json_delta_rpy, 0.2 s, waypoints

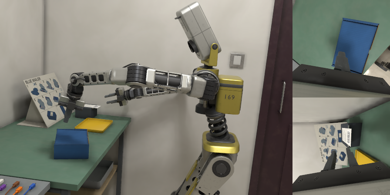R 637 -420 938, 95 -3 -30, -30 -18 -94, 32. L 664 210 959, 32 -14 -94, -90 -36 -25, 0. Base. Camera 101 1630 1376, 14 -97 -19, -99 -15 7

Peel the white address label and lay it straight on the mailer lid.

{"right": {"position": {"x": 13.0, "y": -22.6, "z": -3.1}, "rotation": {"roll": 8.8, "pitch": -1.4, "yaw": -3.8}}, "left": {"position": {"x": -0.1, "y": -0.3, "z": -0.1}}, "base": {"forward": 0.2, "left": 0.0, "turn_left": 0.0}}
